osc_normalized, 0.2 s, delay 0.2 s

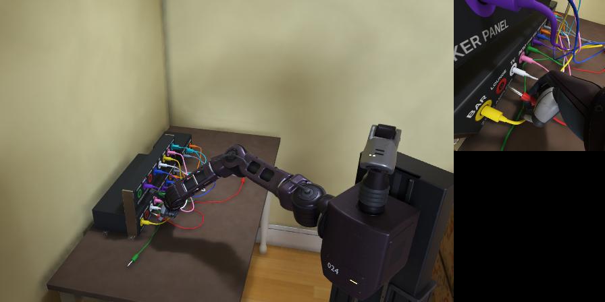R 180 -754 30, 42 -25 -87, -79 -58 -22, 2, tips 14 28 90, 16 48 92, 6 38 53, -8 36 47, -18 35 43. Base. Camera 868 395 1054, -58 -66 -48, -75 66 1

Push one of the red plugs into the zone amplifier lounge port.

[0.000, -0.007, -0.009, 0.048, 0.036, 0.017, 1.00, 0.000, 0.000, 0.000, 0.000, 0.000, 0.000, 0.000, 0.000, 0.000, 0.000, 0.000, 0.000, 0.000, 0.000, 0.000, 0.000, 0.000, 0.000]
